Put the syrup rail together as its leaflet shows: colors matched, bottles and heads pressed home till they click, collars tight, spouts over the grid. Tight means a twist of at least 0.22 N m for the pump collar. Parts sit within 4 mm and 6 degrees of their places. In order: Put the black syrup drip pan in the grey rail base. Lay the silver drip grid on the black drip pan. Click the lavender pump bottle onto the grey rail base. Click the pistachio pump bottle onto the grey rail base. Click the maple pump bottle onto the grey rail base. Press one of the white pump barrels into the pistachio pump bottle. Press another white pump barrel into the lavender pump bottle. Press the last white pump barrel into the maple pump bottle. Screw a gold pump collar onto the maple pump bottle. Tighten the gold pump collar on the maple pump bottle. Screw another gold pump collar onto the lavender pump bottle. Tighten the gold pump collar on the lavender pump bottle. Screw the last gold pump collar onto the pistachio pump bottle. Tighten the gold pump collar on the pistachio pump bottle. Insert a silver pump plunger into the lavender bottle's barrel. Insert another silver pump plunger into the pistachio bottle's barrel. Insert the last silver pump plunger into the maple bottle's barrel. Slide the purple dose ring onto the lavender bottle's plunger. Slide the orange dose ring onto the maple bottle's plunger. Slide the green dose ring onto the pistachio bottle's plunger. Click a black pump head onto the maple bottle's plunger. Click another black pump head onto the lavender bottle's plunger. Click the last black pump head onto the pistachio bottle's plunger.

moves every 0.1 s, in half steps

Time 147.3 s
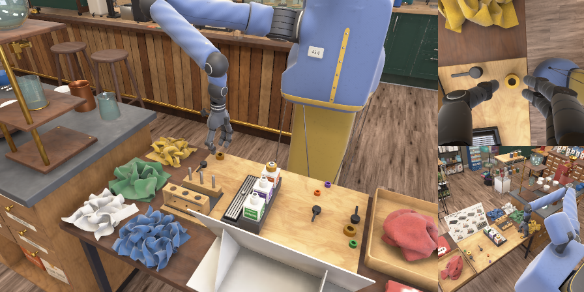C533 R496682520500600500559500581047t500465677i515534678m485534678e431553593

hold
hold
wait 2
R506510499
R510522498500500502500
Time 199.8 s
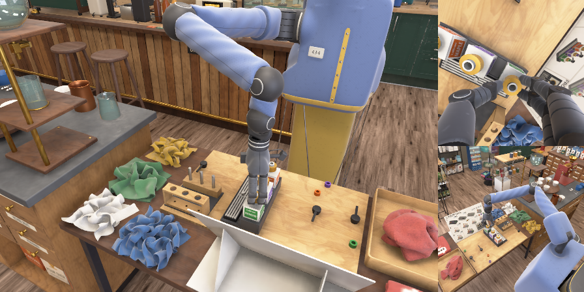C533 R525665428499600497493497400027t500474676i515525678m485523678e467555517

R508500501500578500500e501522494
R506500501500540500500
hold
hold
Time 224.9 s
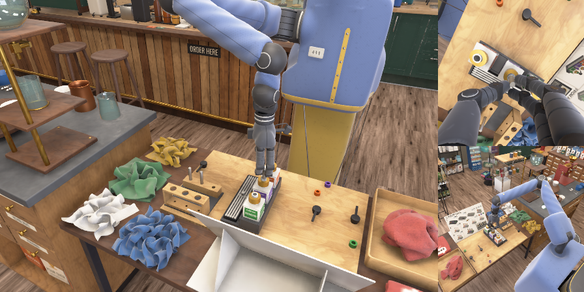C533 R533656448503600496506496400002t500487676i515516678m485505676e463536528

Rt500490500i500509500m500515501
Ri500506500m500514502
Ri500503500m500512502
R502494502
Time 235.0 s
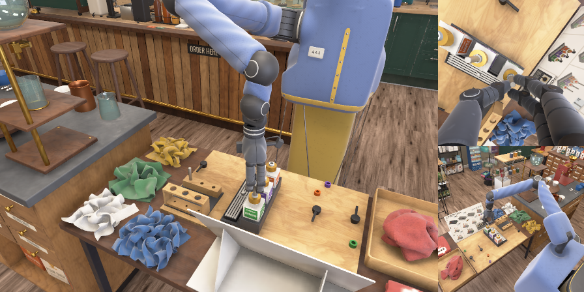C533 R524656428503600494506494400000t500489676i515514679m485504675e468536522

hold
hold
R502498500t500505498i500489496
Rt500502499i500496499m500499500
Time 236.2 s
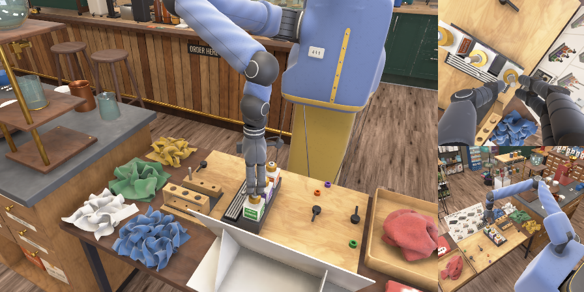C533 R524656428503600494506494400022t500477677i515523678m485520677e468536522

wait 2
Rm500501500
hold
R502484502
R501464504
R490448512
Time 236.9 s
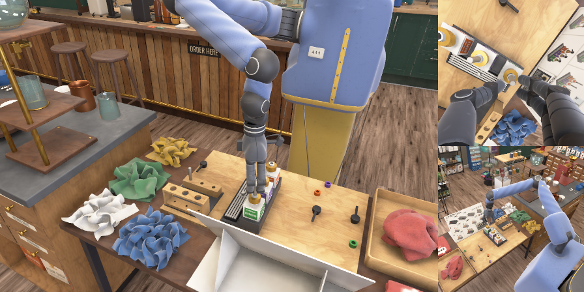C533 R524653428503600494506494400024t500476677i515523678m485522678e468535523

R474446525e485472531
R451464542502500502500e472478546
R429490558e460496556
R417516568504500501500e447512567
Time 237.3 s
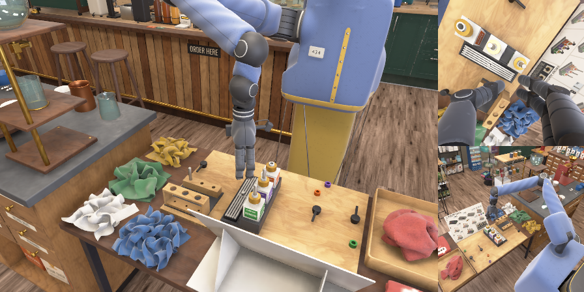C533 R514646436503600494506494400024t500476677i515523678m485522678e462530533

R411528571504500501500e447520567
R413532571e449524566
R416534572505500503500e451524568
R416532572e457520567
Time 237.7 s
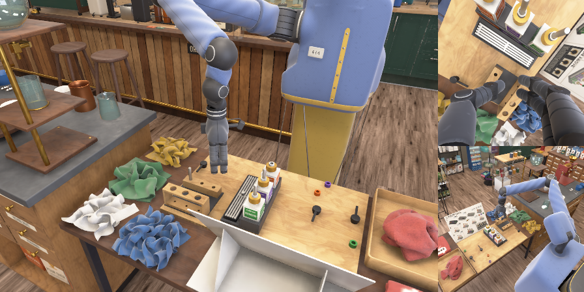C533 R495653451502600497506496400024t500476677i515523678m485522678e451534548

R416534572503500504500
R416534572503500504500
R419534568505500503500e465526563
R431526557e475518551
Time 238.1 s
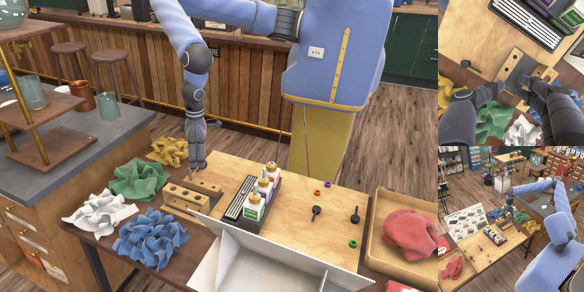C533 R476661466500600498506498400024t500476677i515523678m485522678e442539563

R449518544e481514542
R467512529
R479508520
R492502510502500502500
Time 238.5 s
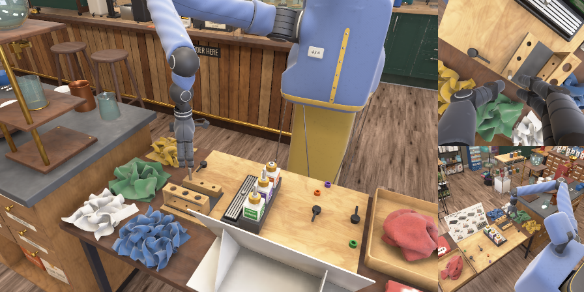C533 R468665473500600499506499400024t500476677i515523678m485522678e439541571

R499498504
hold
hold
hold
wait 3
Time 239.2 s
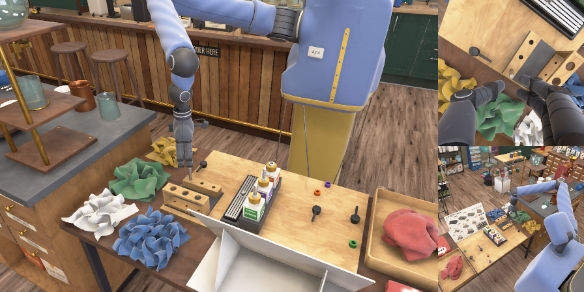C533 R467665473500600500506500400024t500476677i515523678m485522678e439541571

R505510503
R505524503500502500500
R505530503
R503528504
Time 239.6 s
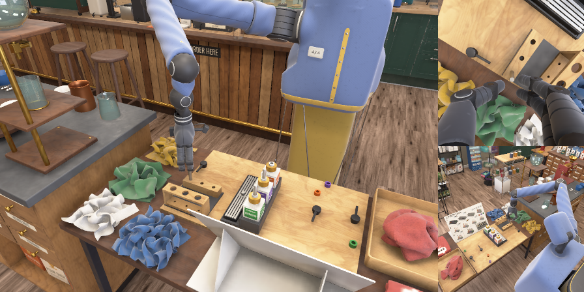C533 R467670473500600500506500400024t500476677i515523678m485522678e439543570

R503526504
R502522502498500500500t500504500i500496500m500496500
R504514499t500505500e498510498
R504506501t500505500i500496500m500496500e500504498
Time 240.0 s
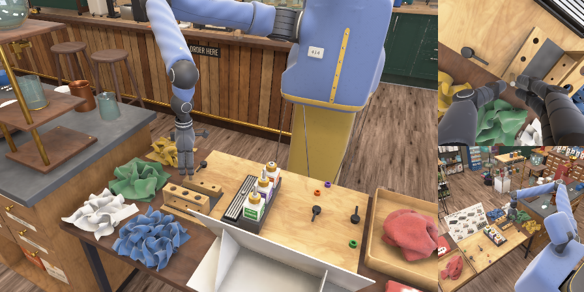C533 R468675474500600500506500400017t500480677i515520678m485519678e438546569

R502500502t500505500i500495500m500496500
Rt500505500m500496500
Rt500505500i500495500m500496500
Rt500505500i500495500m500495500
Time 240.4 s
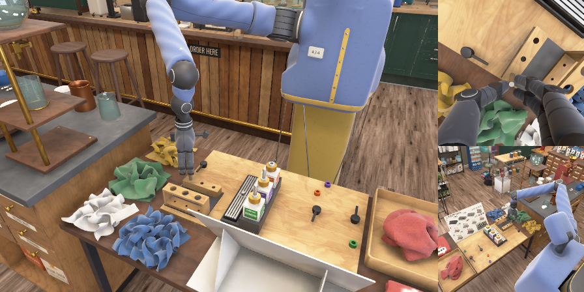C533 R467675474500600500506500400007t500486677i515515678m485515678e438546569

Rt500505500i500495500m500496500
Rt500499500i500501500m500495500
Ri500501499m500495500
Rm500495500
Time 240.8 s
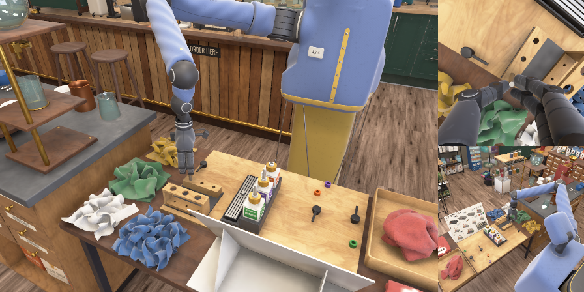C533 R467675474500600500506500400004t500486677i515515678m485509678e438546569

Rt500505498i500496499m500500499
Rt500509497i500493498m500498498
Rt500512495i500490497m500496497
Ri500490497m500495498
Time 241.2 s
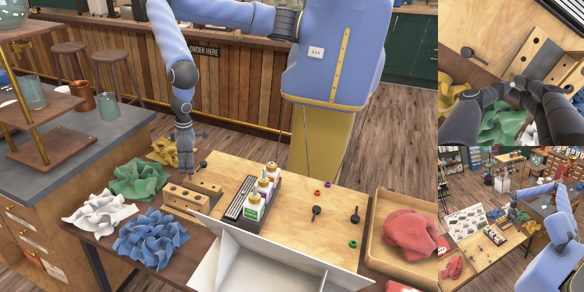C533 R467675474500600500506500400000t500490676i515515678m485506676e438546569

R502492502t500509496i500489496
R502470502t500508497
R502442502
R504408499e507460515
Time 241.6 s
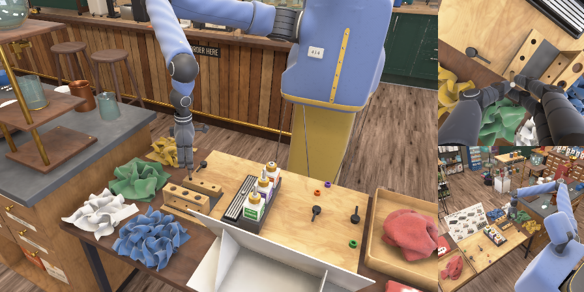C533 R467668474500600499506499400000t500490676i515515678m485504675e438544571

R510384500e510446519
R530376499497500496500e510448523
R555386498495500493500e508458523
R587414496492500491500e503476518
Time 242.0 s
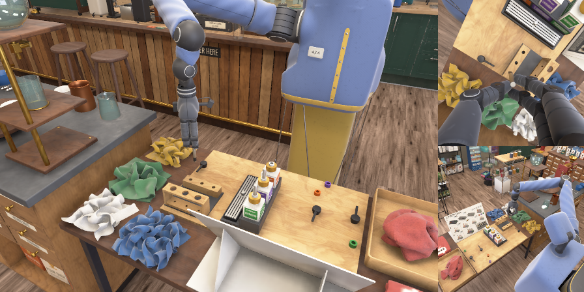C533 R475644473503600495505495400000t500490676i515515678m485504675e440533577

R613442495490500488500e500490512
R628474497487498486500e495506507
R633492496485498484500e492518503
R636506497485500482500e493524495
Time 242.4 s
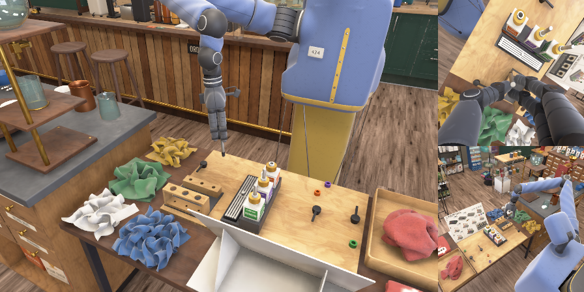C533 R501639472512598486505485401000t500490676i515515678m485504675e440531578

R636512497485500482500
R633512496483498483500
R626514497485498484500e494532481
R606512499487500486500e497524482
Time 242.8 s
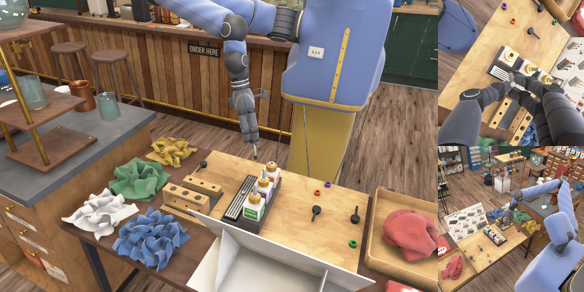C533 R527642472521595476504475403000t500490676i515515678m485504675e440536573

R579508500490500490500e497522486
R555504500492500491500e495520495
R533502500
R516500499497500496500
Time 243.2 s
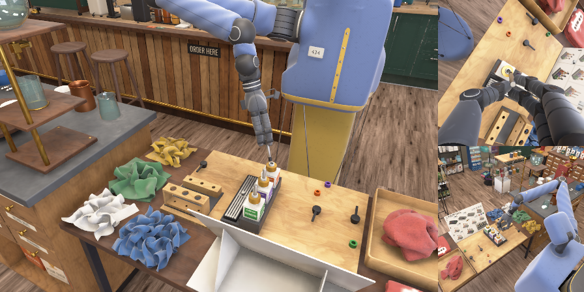C533 R537643471525593472502471404000t500490676i515515678m485504675e441538569

Ri500488495
hold
hold
hold
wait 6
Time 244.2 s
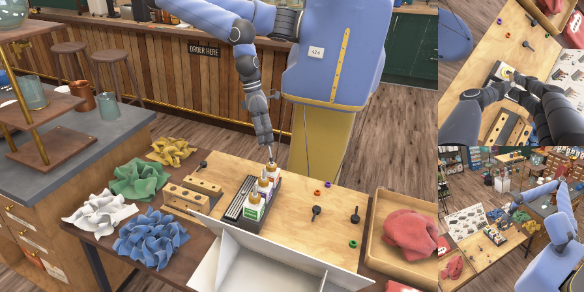C533 R537643471526592472502470405000t500490676i515515678m485504675e440539569

R508504501500498502500
R513508502502498502500
R513508502502498502500
R505504503
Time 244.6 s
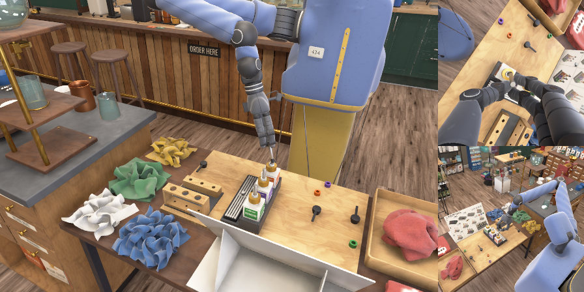C533 R539645471525593473504471404000t500490676i515515678m485504675e441539567

R501502504
R499502504
R499502504
R499500506
